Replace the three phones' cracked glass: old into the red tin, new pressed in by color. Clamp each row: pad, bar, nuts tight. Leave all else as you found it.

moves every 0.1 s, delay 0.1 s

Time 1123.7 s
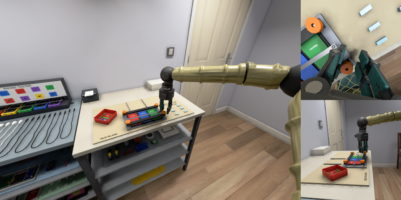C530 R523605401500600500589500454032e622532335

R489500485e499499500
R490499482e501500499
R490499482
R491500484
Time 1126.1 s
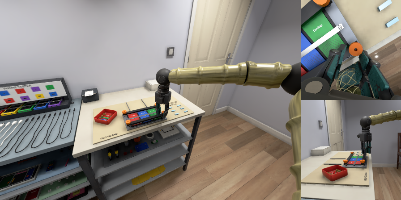C530 R517605391500600501589500454032e621530334

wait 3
R500500500
R504500501
R507500502
R509499508
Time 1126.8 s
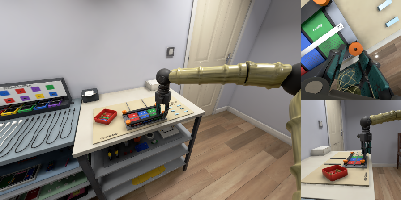C530 R518605391500600500589500454032e622530334

R509499514
R510500518
R510500518
R508499516e500506503
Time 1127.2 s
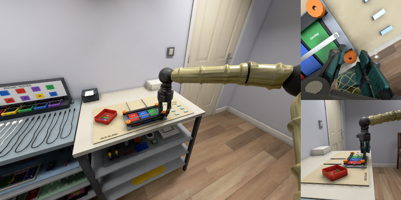C530 R522605396500600500589500455033e623531334

R506499513
R500499508
R494499501
R490500492
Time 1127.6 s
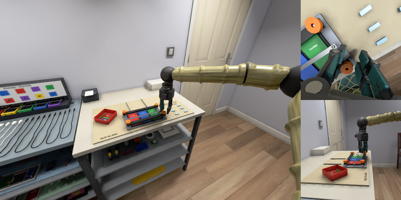C530 R524604402500600500589500454032e622533335

R490500485
R490500481
R489500482
R491500484
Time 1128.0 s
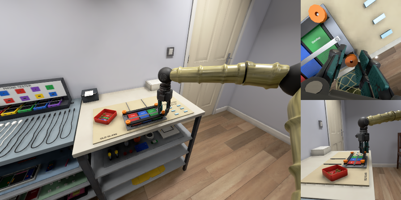C530 R520604397500600501589500454032e621531335

R494499487e502501499
R499499492
R506500499
R509500508
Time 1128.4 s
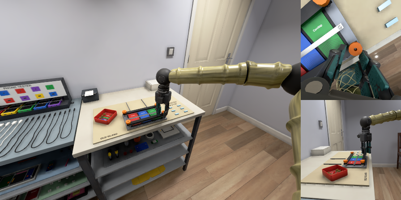C530 R518604391501600501589500454032e622530334

R509500515
R510500518
R510500518
R508499515
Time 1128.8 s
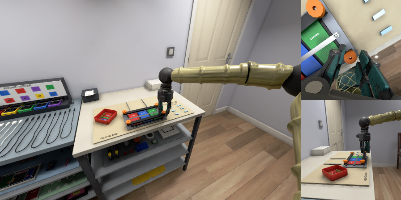C530 R522604396500600500589500455032e623531334

R506500512
R500500507e498504504
R493500501
R490500493
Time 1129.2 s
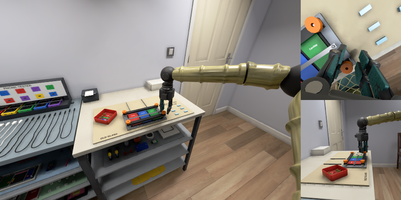C530 R524604402500600500589500454032e622533335

R490499485
R489499481
R489499482
R492500484
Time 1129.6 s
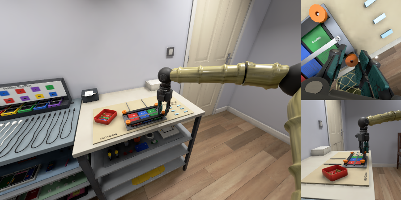C530 R520605397501600501589500454033e621531335

R494500487
R499500492e505503498
R505500499
R509500508
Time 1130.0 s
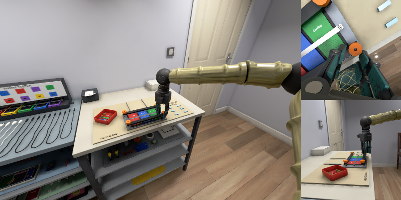C530 R518604391501600501589500454032e622530334

R509499514
R509499517
R509500518
R508500516
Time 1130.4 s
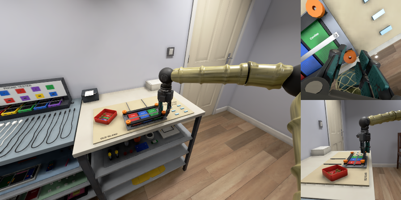C530 R522604396500600500589500454032e623531334

R506500512
R499500507
R494500501e496502504
R490500492
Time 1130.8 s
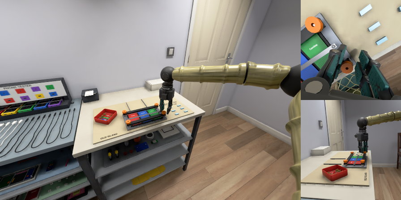C530 R524604402500600500589500454032e622532335

R490500485
R489499482
R490499482
R492500484
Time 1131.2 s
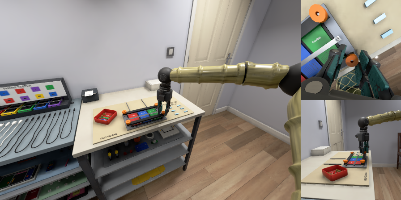C530 R520604397501600501589500454033e621531335

R494500488
R500499498e503504500
R506499508
R509500513
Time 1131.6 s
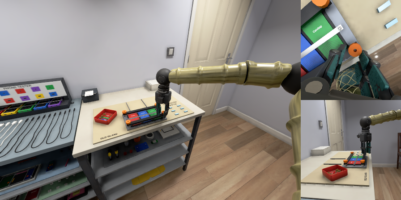C530 R518604392501600501589500454032e622530334

R506500510500498500505
R502500505500489500500
R500500502500478500500
R500500501500465500500e504511503
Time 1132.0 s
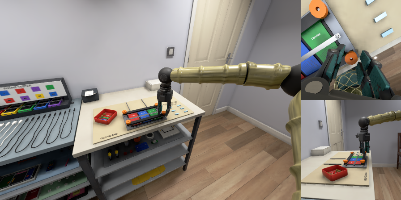C530 R521604396500600500592500461037e622532335

R500499500500457500500
R500500500500461500500
R500500499500471500500e503509502
R500500499500485500500
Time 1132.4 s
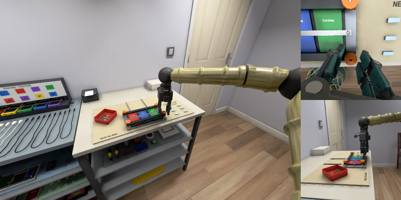C530 R521604397500600500599500515037e623536336

R500500500500495500500
hold
hold
R502500492500501500495
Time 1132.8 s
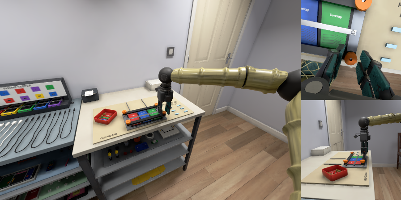C530 R521604397500600500596500529037e624537336

R505500485
R506499487500500500500
R504499495
R500500507
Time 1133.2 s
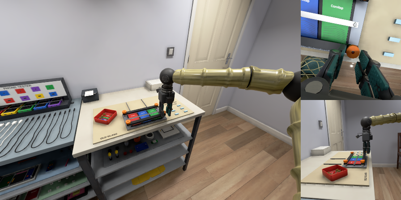C530 R523604392500600501596500529032e627537334

R497500515
R495500520e490503509
R494500520e489504510
R494500517
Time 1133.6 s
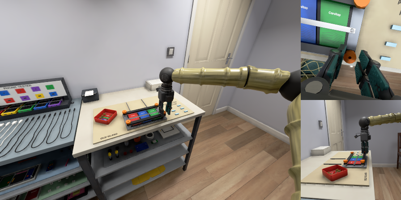C530 R522604397500600500596500529032e624537336

R495500513
R495500505
R495500497
R498500488
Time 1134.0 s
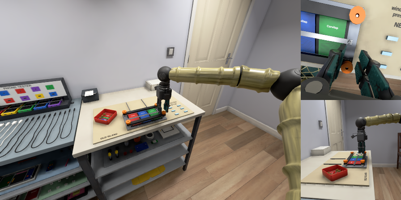C530 R519604402500600500596500529032e620538339

R503500482
R505499480
R505499480e512502492
R505499483
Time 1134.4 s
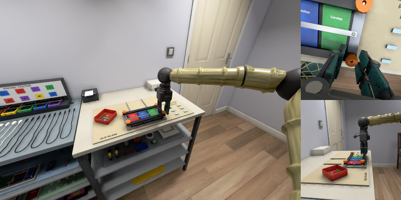C530 R520605396500600501596500529032e623536336

R504500487
R501500499
R498500511
R497500514
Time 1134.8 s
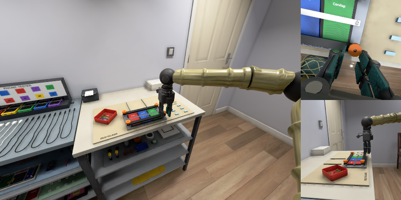C530 R522604392500600501596500529032e627537334

R497500512
R498499506
hold
hold
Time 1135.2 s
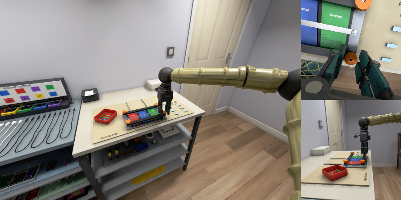C530 R521604396500600500596500529032e624536336

R500500500500511500486e501500500
R500500500500524500500
R500500500500537500500e498491497
R500500500501548500500e497489496
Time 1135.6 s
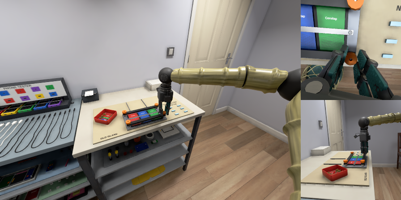C530 R521605396500600500599500512024e624536336

R500500500500553500500
R500500500500553500492e495485496
R500500500500553499500
R500499500500553499500e493485496
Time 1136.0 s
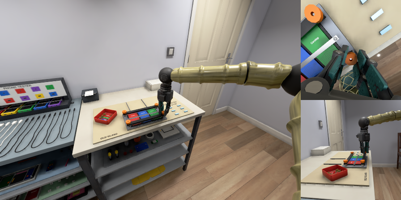C530 R521605397500600500580500441023e622530334

R499499500500553499500
R500500500500553500500e492483495
R500500500500554500500e492483495
R500500500500554499500e491483495
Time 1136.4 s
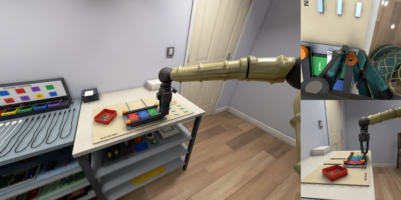C530 R521605397500600500514500401023e619523332

R500500500500553499500
R500500500500553500500e489480493
R500500500500554500500e488481493
R500500500500554500500
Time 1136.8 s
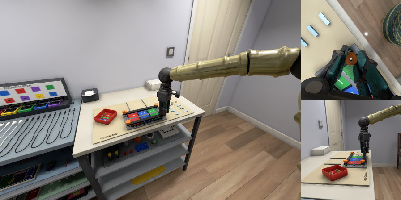C530 R521605397500600500438500421023e615515329

R500500500500554499500e485479493
R500500500500553499500
R500500500500553500500e482477491
R500500500500554500500e481477490
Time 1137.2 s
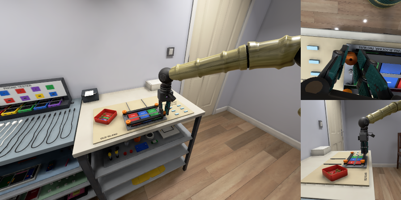C530 R521605397500600500401500490023e609506326

R500500500500554499500e478476490
R500499500500552499500
R500499500500540499500e481481492
R500499500500526499500
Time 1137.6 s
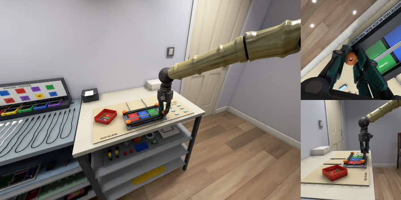C530 R521605397500600500422500563024e600496322

R500499500500520500500
R500499500500519500500
R500499500500520500500e490492495
R500499500500520499500
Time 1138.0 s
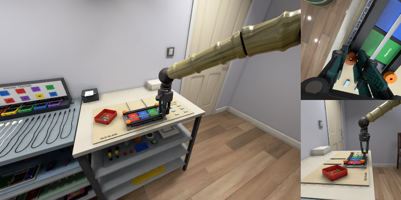C530 R521605397500600500447500585024e595492320

R500500500500495500500
hold
hold
hold
